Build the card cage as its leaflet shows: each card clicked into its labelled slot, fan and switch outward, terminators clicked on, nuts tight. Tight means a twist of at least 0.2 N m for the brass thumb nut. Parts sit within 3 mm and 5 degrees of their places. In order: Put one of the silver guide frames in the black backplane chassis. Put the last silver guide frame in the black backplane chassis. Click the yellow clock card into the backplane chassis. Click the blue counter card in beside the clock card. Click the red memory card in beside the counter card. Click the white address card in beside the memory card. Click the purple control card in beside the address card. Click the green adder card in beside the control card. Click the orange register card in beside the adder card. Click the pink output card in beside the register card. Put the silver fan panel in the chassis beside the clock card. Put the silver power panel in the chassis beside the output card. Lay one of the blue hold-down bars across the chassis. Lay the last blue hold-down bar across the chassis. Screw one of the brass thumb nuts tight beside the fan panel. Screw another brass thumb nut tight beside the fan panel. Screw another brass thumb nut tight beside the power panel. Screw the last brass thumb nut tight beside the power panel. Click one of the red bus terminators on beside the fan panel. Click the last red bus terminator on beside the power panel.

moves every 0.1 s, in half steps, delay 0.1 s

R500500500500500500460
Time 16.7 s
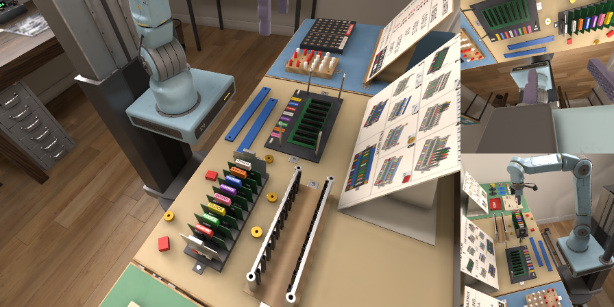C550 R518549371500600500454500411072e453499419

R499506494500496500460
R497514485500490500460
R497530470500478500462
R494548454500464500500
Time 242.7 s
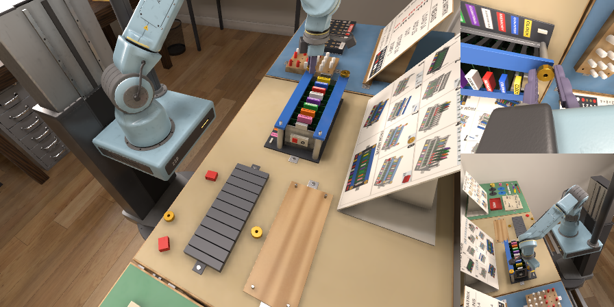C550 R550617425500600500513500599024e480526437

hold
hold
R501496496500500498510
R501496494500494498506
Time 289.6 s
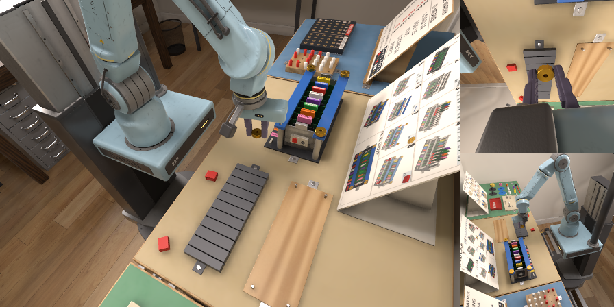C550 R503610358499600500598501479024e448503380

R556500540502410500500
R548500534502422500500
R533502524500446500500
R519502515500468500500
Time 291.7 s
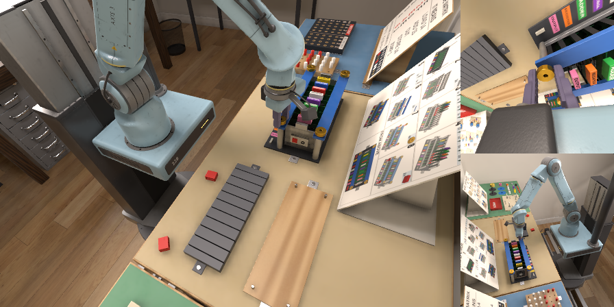C550 R518616368499600500569501573024e460509374

hold
R498506501500526500500
R495504503500556500500
R494504507500582500500
R496504509500600500500
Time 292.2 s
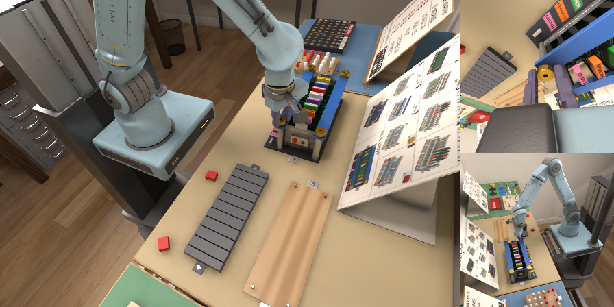C550 R518616369499600500590501543024e460508377

R498504510502608500500
R500504510502610500500
R502504509500612500500
R504504507500610500500
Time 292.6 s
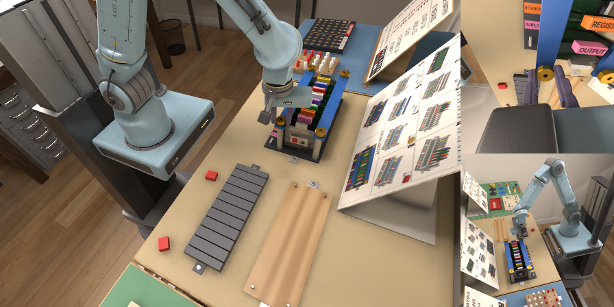C550 R518616372500600501596501472024e461508382

R507504506500610500500
R507504506500614500500
R508504502500610500500
R510504500500612500500
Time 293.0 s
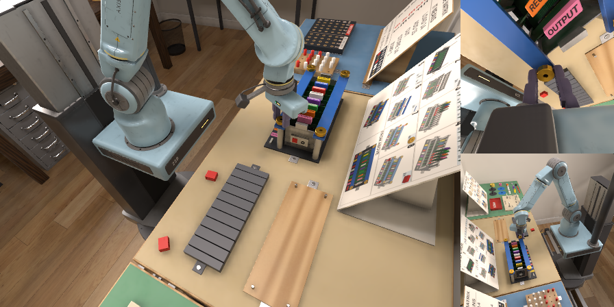C550 R520616374501600501535501406024e463508389

R509504498500612500500
R509504496500612500500e517506535
R508502492500612500500e518508535
R509502490500614500500
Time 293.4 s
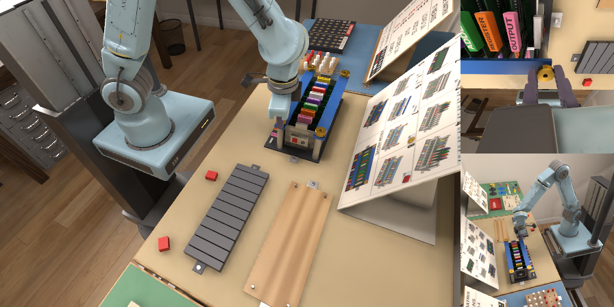C550 R522616374501600500455501411024e467509396

R507502489500614498500
R505502487500614498500
R501502486500610498500
R499502485500612498500
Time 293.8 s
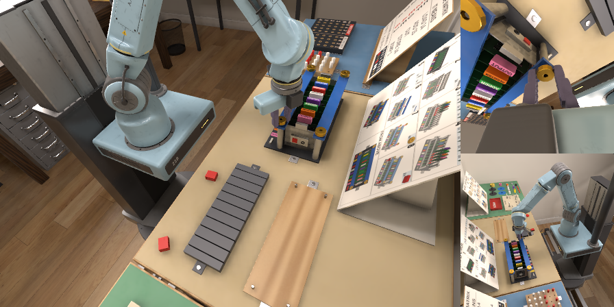C550 R524616372501600499406501465024e469510401

R497502485500612498500
R495502485500612498500
R493502486500612498500
R491502488500610498500
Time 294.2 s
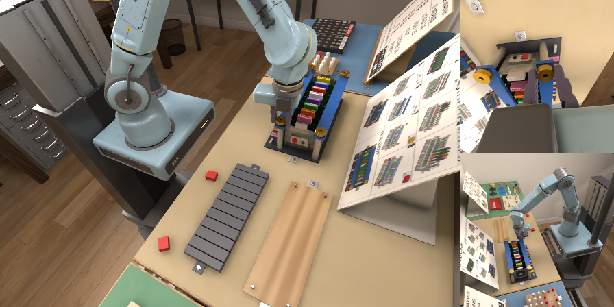C550 R523616369500600499417500555024e474514410

R488500489499610498500
R488500489499612498500
R485500492499614498500e523528553
R485500494499614498500
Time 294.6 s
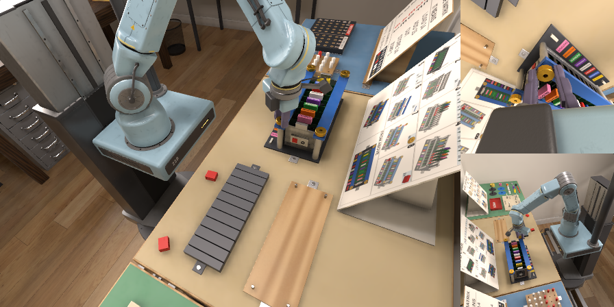C550 R521616368499600500474500597024e477517416

R486500497498610500500
R486500499498608500500
R490500500498590500500
R492498498498570500500
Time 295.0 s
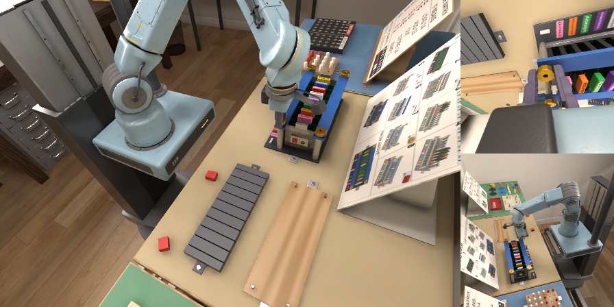C550 R519616369499600501551500586024e482524428

R495498497498540500500
hold
hold
R497498495498500500510
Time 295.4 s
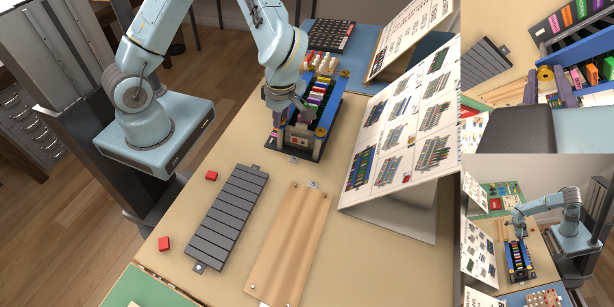C550 R519616369499600501570500571024e484528433

R496498493498496500507
R499500494498474500500
R505502497500446502500
R509500496500416502500
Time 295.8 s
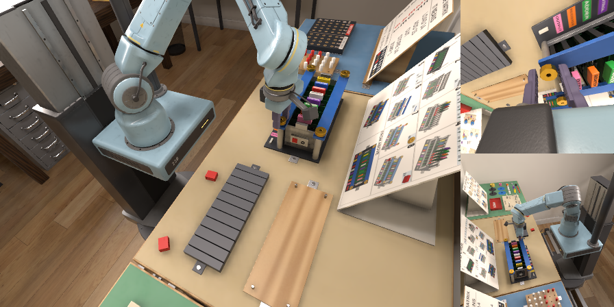C550 R518616368499600500559501580031e483527431

R514500495500394500500
R515500497500386500500
R516500502500382500500
R515500506500382502500
